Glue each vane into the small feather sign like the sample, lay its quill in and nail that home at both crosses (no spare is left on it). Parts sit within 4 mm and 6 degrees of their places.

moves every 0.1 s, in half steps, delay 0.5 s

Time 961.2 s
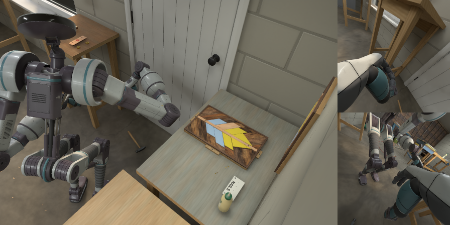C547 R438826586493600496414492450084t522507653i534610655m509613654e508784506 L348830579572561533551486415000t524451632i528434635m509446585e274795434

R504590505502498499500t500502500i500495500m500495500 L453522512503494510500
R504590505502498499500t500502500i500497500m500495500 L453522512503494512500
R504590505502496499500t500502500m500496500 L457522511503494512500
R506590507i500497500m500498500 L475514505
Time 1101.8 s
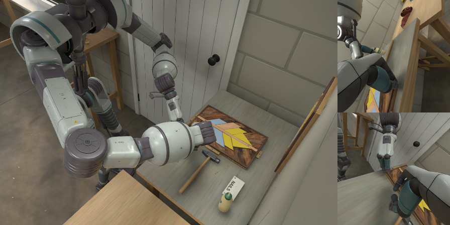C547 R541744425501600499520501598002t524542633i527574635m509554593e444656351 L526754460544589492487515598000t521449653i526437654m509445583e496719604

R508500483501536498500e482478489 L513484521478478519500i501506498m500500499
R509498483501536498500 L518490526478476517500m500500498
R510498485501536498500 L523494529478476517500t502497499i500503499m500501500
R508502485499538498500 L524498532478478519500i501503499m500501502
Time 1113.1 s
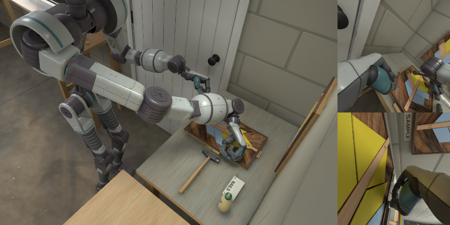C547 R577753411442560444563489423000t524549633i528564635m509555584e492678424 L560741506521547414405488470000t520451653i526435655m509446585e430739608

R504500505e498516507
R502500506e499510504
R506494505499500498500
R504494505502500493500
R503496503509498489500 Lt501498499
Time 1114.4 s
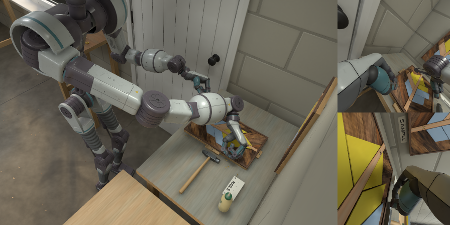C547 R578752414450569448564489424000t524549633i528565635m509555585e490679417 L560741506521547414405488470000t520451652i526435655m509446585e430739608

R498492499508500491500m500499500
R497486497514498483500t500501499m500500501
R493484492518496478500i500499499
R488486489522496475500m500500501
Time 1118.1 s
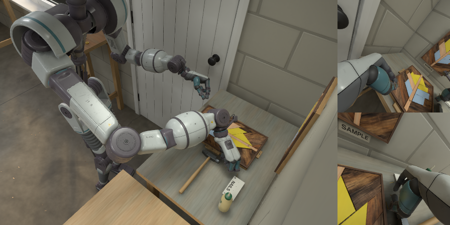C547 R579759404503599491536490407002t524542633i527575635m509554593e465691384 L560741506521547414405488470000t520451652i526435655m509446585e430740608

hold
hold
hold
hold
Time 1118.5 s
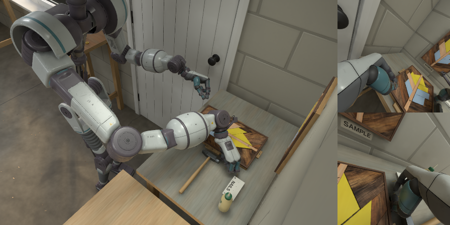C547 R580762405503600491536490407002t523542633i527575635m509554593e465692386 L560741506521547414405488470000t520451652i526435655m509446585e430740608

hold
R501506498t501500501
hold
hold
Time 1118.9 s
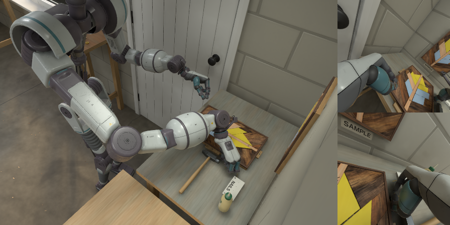C547 R580762405503600491536491407001t524543633i527575635m509554593e465692386 L559741506521547414405488470000t520451652i526435655m509446585e430740608

Rt501501501i500499500
Rt500504500i500496500
hold
Rt500504500i500496500
Rt501503500i501496500
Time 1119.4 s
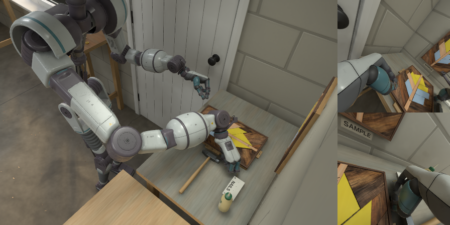C547 R580762405503600491536491407001t524543633i527575635m509554593e465692386 L559741506521547414405488470000t520451652i526435655m509446585e430740608

Rt501503500i501496500
R500504500498502501500i500496501
Rt500503501
Rt501500500i500499500
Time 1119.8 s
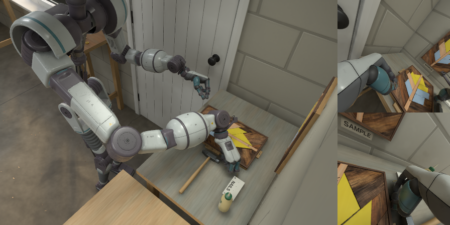C547 R580762405503600491536491407000t523547633i527571635m509554593e465692386 L560741506521547414405488470000t520451652i526435655m509446585e430740608

Rt501502498i501497498m500500496
hold
Rm500500496
Rt500502500i500497499m500500496
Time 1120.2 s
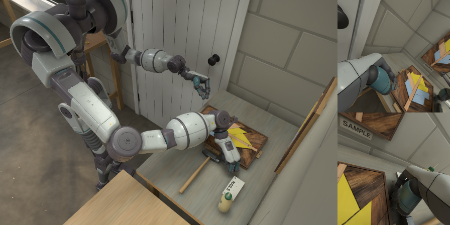C547 R580762405503599490535490407000t524549633i528567635m509554593e466692386 L560741506521547414405488470000t520451652i526435655m509446585e430740608

Rm500500496
Rm500500496
hold
Rm500500496
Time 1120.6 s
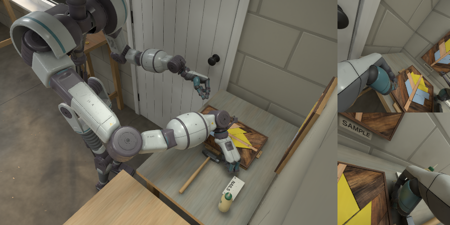C547 R580762405503599490535490407000t525550632i528567635m509555589e466692386 L560741506521547414405488470000t520451652i526435655m509446585e430740608

hold
R500500500 Li500501500
R500496500
R500492500e500490494
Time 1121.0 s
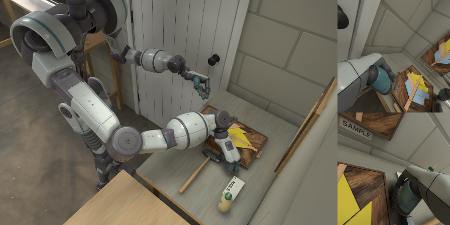C547 R580762405503599490535490407000t524550632i528567635m509555584e466692386 L560741506521547414405488470000t520451652i526435655m509446585e430740608

R500486500 Li500502499
R500482500
R498484501
R500478500
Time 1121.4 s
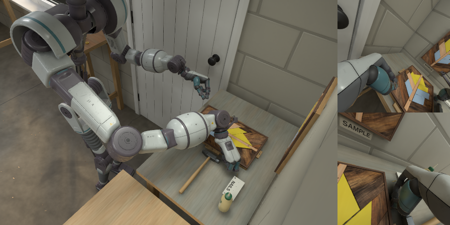C547 R580762405503599490535490407000t524550633i528566635m509555581e466692386 L560741506521547414405488470000t520451652i526434655m509446585e430740608

R500474500
R500482500
R500494500
hold
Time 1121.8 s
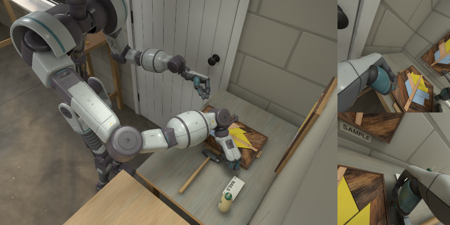C547 R580758405503599490535490407000t524550633i528566635m509555581e466690385 L560741506521547414405488470000t520451652i526435655m509446585e430740608

hold
R495480506500496500500
R491464511500490500500
R483462520500480500500e482480468
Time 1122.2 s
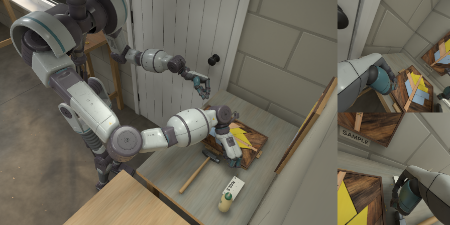C547 R580754405503599490535490407000t524550633i528566635m509555581e466689384 L560741506521547414405488470000t520451652i526435655m509446585e430740608

R472478531500470500500e472484462
R467484537500464500500e467490460
R468484541500462500500e466490462
R468486541501462502500e468490464
R471482536502466501500e469488467
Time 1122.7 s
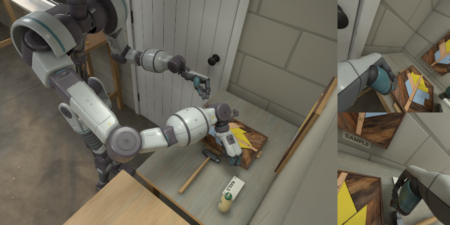C547 R579749407504599490540489409000t524550633i528566635m509555581e464686380 L560741506521547414405488470000t520451652i526435655m509446585e430740608

R480490523502478501500
hold
hold
hold
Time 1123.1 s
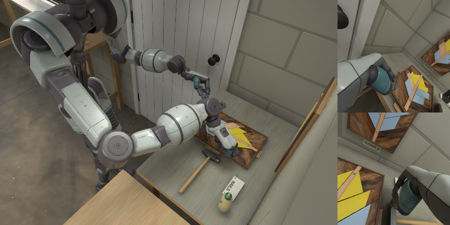C547 R572745415507599491562489422000t524550633i528566635m509555581e457684372 L560741506521547414405488470000t520451652i526435655m509446585e430739608

hold
hold
R486494517500486500500
R473490535500470500500
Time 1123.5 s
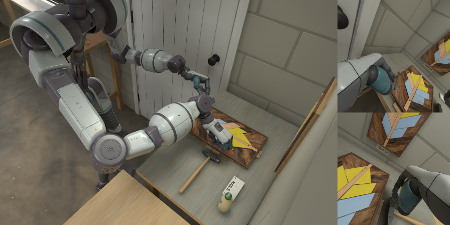C547 R569743419507599492572489431000t524550633i528566635m509555581e455683369 L560741506521547414405488470000t520451652i526435655m509446585e430739608

R463488544500462500500
R462492547500462500500e473486473
R460498549502462499500e474488474
R459502552502462499500e475492478 Li500502500
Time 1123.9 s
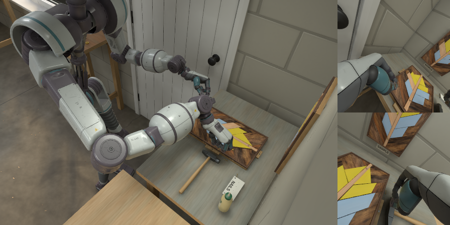C547 R569743419507599492573490432000t524550633i528566635m509555581e454683368 L560741506521547414405488470000t520451652i526435655m509446585e430739608

R459506552501462502500e475496480
R463506544501466502500e478494483 Li500503499
R477504528502478499500 Lt501497500
hold
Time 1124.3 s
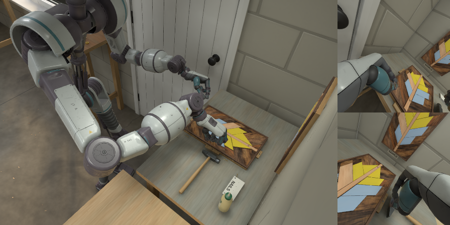C547 R561741428509599494588489454000t524550633i528566635m509555581e448681363 L560741506521547414405488470000t520451652i526435655m509446585e430739608

hold
hold
R504500484501510502500t500501500
R505498469500520500500i500499500
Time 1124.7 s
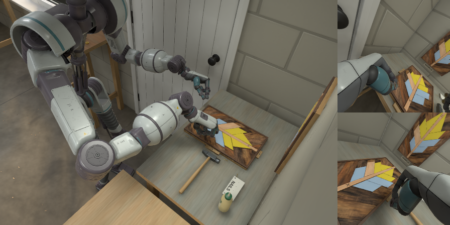C547 R553742439510599496597489478000t524550633i528566635m509555581e444680360 L560741506521547414405488470000t520451652i526435655m509446585e430739608

R508496456500528500500t500499500i500501500
R511494447500532500500 Lt502498499
R513492444500534500500t500498500i500503500m500500501e505498503 Lt501498499i501502499
R513492444500534500500t500494500i499506500m500499506e507496504
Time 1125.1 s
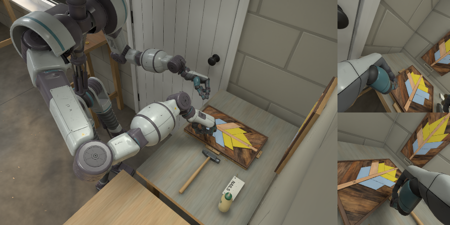C547 R553742439510599497597489479000t524550633i528566635m509555581e444680359 L560741506521547414405488470000t520450653i525434655m509446585e430740608

R513492444498536501500i499506500m500500508e510498505
R511496445498536501500m500500508e511502507
R511498445498534499500m500500506
R513498446498534499500m500500503
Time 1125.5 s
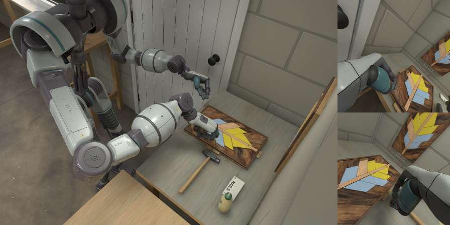C547 R555741428509599495590489459000t524549633i528568636m509555581e444681360 L560741506521547414405488470000t520450653i525434655m509446585e430740608

R514506450498536501500m500500502
R518514455498536501500
R519524459498534501500e525512522 Lt501499499
R520530461498534501500e526512526
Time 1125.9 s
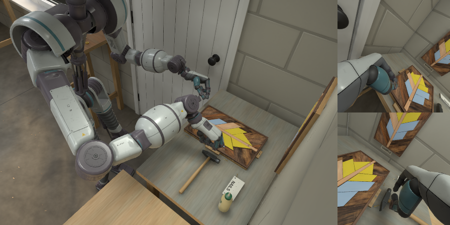C547 R557740416508599493577490437000t524543633i527574636m509554590e445681361 L560741506521547414405488470000t520450652i526434655m509446585e430740608

R522534462498534501500e528518531
R523534466500532500500e529520533
R517532474499526498500e523516529 Lt501498500
R513522481498520499500
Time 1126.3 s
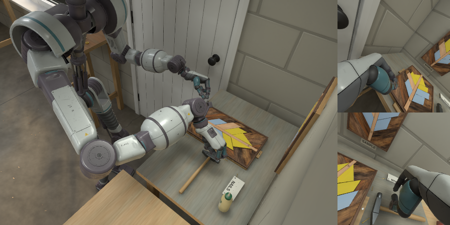C547 R561742406506599491557489419001t524543633i527574636m509554593e449684365 L560741506521547414405488470000t520450652i526434655m509446585e430740608

R507510489
hold
hold
hold
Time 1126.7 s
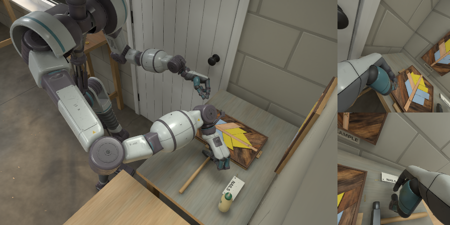C547 R565749398503599491536490407001t524543633i527574636m509554593e454687371 L560741506521547414405488470000t520451652i526434655m509446585e430740608

R484492524500494500500t500498501i500502500
R467484551502486501500t500495501i499505500
R455480572502480501500t500491500i499508499e480500483
R447480582502476501500t500493500i499506500e480500483
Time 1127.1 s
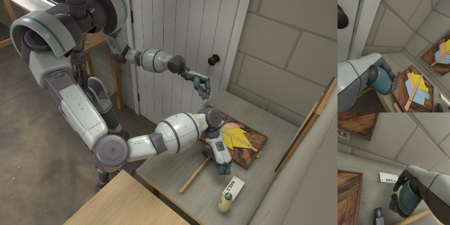C547 R567751396503599489530489405001t524543633i527574636m509554593e455688373 L560741506521547414405488470000t520450652i526434655m509446585e430739608

R443484590505474503500e481504487
R444492592506474505500i500501500e485506492
R444500592503474503500e489510497
R444506592503472503500e490512501
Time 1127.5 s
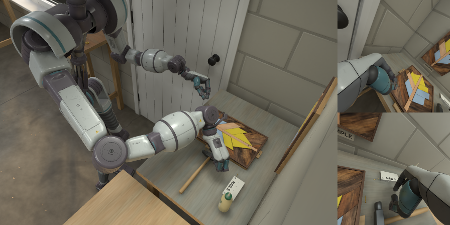C547 R562749403504599490537490408005t524540634i526578636m509554593e453688370 L560741506521547414405488470000t520450652i526434655m509446585e430739608

R443514590506472505500e493516504
R445520589506474505500e494518508
R445528587504476505500e498524513
R449528582503476503500e498522515
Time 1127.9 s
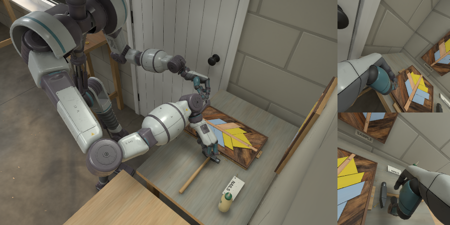C547 R550746422504600493553492416013t524534633i526582635m509554593e449690369 L560741506521547414405488470000t520450652i526434655m509446585e430739608

R457528567503480503500e498520513
R471522548502486501500e499514511
R487512525502492501500
R496504507
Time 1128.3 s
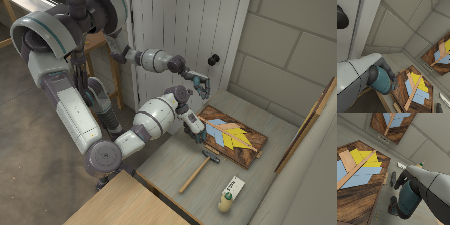C547 R537750441503600496569495428013t524534633i526582635m509554593e448694370 L560741506521547414405488470000t520450652i526434655m509446585e430740608

hold
hold
R506512498
R510524497
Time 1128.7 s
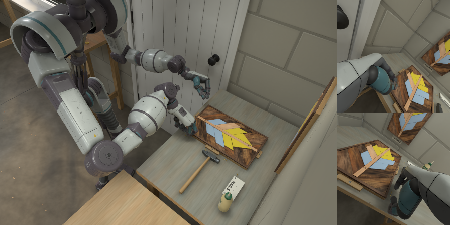C547 R529755454502600497578497438013t524534633i526582635m509554593e448697373 L560741506521547414405488470000t520450652i526434655m509446585e430739608

R508528498 Li500503500
R504524499
R500520500
R499516498
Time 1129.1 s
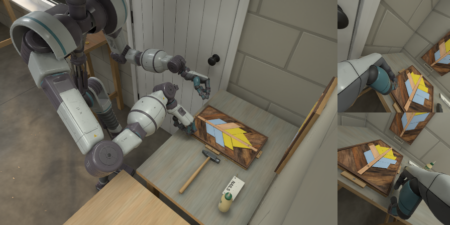C547 R529755454502600498578497438013t524534633i526582635m509554593e448697373 L560741506521547414405488470000t520450652i526434655m509446585e430739608

R498508494
R495502491
R493502490
R493502490e495494491
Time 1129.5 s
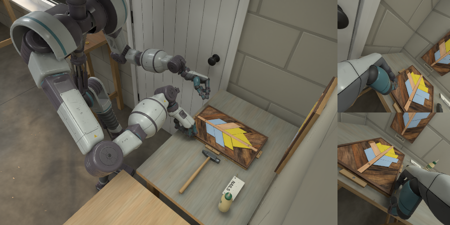C547 R531761454501600498578498438013t524534633i526582635m509554593e447699374 L560741506521547414405488470000t520451652i526435655m509446585e430739608

R491502492
R492502494 Li500502499
R491502497i500501501
R489502497
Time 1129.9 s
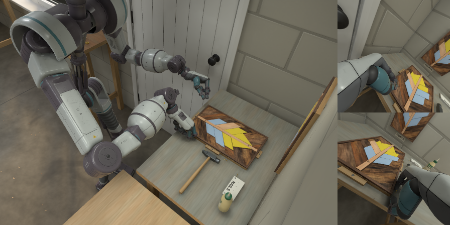C547 R530762453502600498578497438013t524534633i526582635m509554593e445699373 L560741506521547414405488470000t520451652i526435655m509446585e430739608

R487502500 Lt501497499i500499500m500500501
R487502500i499500501 Lt501497499m500500502
R488502503i499500501 Li500498500
R489502505
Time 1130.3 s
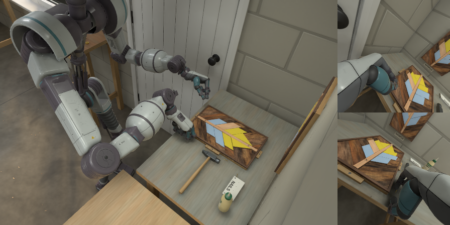C547 R528762451502600498578497438013t524534633i526582635m509554593e444699371 L560741506521547414405488470000t520452653i526436655m509446585e430740608

R492502507
R492502507
R492502509 Lt501497499m500500499
R494502508
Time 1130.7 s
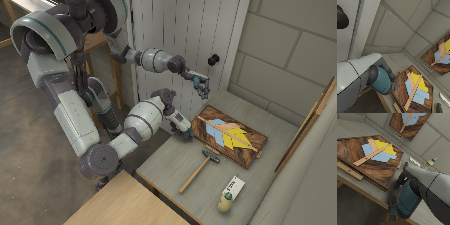C547 R526762451502600498578497438014t524534633i526582635m509554593e443699371 L560741506521547414405488470000t520453653i526438654m509446586e430740608

R502494506
R507484502e513490500
R508470500e514482498
R508464498i500500499e512482497
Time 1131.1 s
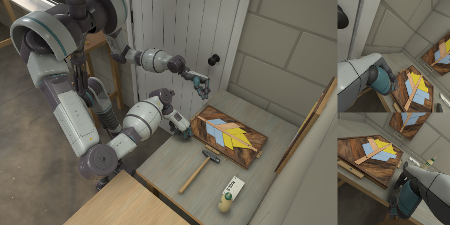C547 R524762452502600498578497438014t524534633i526583636m509554593e442700371 L560741506521547414405488470000t520453653i526438654m509446587e430740608

R504474499 Lt501497499
Li501497501
hold
Li500497500
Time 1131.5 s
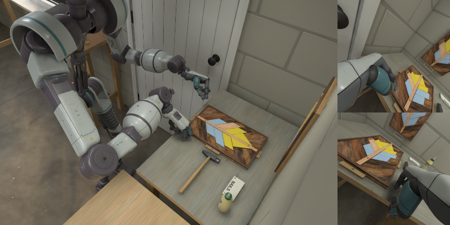C547 R525760453502600498578497438014t524534633i525583636m509554593e444698371 L560741506521547414405488470000t520453653i526438654m509446586e430740608

R502500499500502500500
R505502494500514500500
R505504488500526500500
R506506486500532500500
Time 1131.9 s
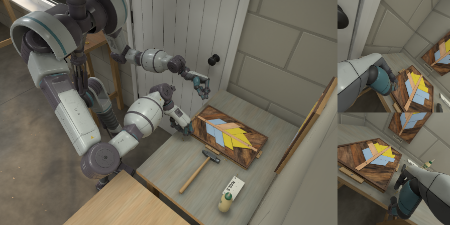C547 R525755453502600498578497438014t524534633i526583635m509554593e445697370 L560741506521547414405488470000t520453652i527437655m509446586e430740608

R508504485498534501500e514518525
R506504486498534501500e514516527 Lt500498499
R506504486498534501500e512518526
R506506486500532500500e512520526
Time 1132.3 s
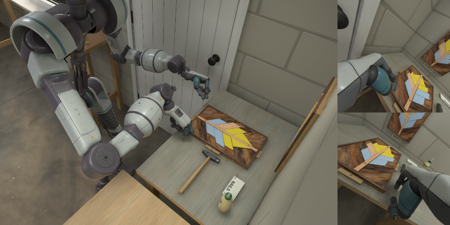C547 R526755452502600498574498433014t524534633i526583635m509554593e445699372 L560741506521547414405488470000t520453652i527437655m509446586e430740608

R508504485500532500500e520504519
R506504486498532501500e545460503
R508502485498534501500e561426494
R508504483499534502500e559424495
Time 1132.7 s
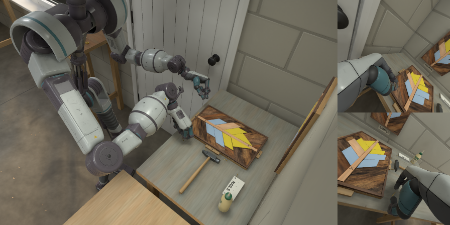C547 R527756448501600498555498416014t524534633i526583635m509554593e447703378 L560741506521547414405488470000t520453652i527438655m509446586e430739608

R506506486501532502500e548440500
R503512491501520502500e532462501
R501518496e517478501
R499518498e511486501
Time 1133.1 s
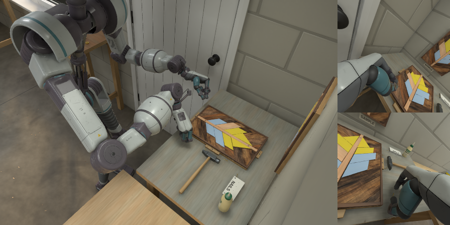C547 R529757445501600497533497406014t524534633i526583635m509554593e455697379 L560741506522547414405488470000t520453652i527438654m509446586e430740608

R500514500e508488500
R496508501500502500500e504496501
R490504503500508500500e501504502
R486502502500514500500e499508504
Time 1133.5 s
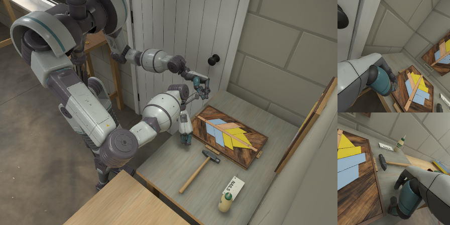C547 R530759443500600497515498401014t524534633i526583635m509554593e462688379 L560741506521547414405488470000t520453652i527438654m509446586e430740608

R487502500500516500500e500508506
R489502497500514500500e501502502
R488502495500510500500i500500501e504492499
R489502493e505484494
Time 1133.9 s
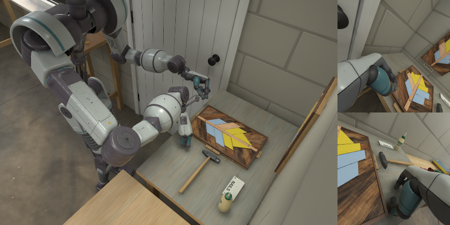C547 R529762443500600497514497401014t524534633i526583635m509554593e463687379 L560741506521547414405488470000t520453652i527438654m509446586e430740608

R491502492501502502500e507480494
R493502492e506480492
R495502491e503480491
R497502488500492500500e500480487
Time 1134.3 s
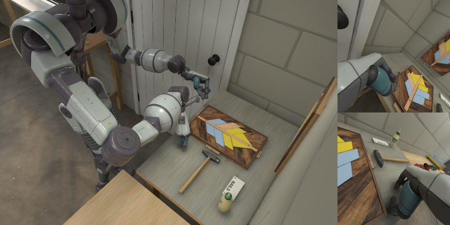C547 R527762443500600498503498400013t524534633i526582635m509554593e464687380 L560741506521547414405488470000t520453652i527438654m509446586e430740608

R498502488500484500500i499502501
R501502489500478500500
R504502493500474500500i499503501
R507502494500472500500
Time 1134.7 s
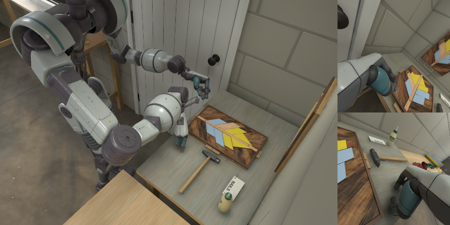C547 R525762441500600498502498400013t524534633i526581635m509554593e465682378 L560741506521547414405488470000t520453652i527438654m509446586e430740608

R507502494500472500500
R507502494500470500500e494472481
R507502496500468500500e492470479
R508502498502466499500e490472480
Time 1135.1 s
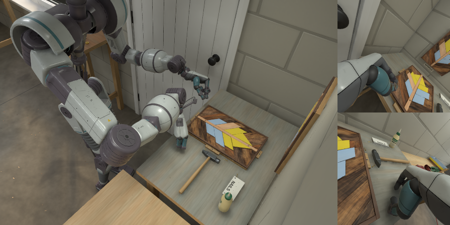C547 R525762439500600497514497401013t524534633i526581635m509554593e464678374 L560741506521547414405488470000t520453652i527438654m509446586e430740608

R506500498502468499500
R500496500500480500500i500501501
R500490506
R506474519i500499500
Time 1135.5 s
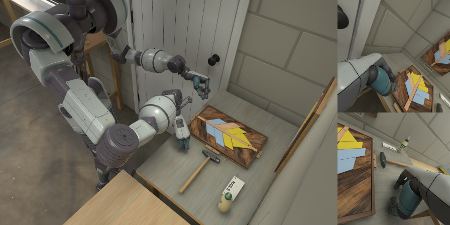C547 R526762438500600497535497406014t524534633i526583635m509554593e463673371 L560741506521547414405488470000t520453652i527438654m509446586e430740608

R512462528
R510472520
hold
hold
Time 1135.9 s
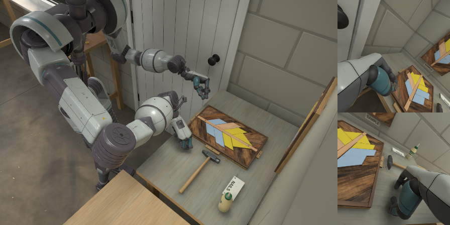C547 R527761438501600497551497414014t524534633i525584636m509554593e461670368 L560741506521547414405488470000t520453652i527438654m509446586e430740608

hold
R493498498502488501500e494484487 Li500496501
R487498498502476501500
R484496496502472501500
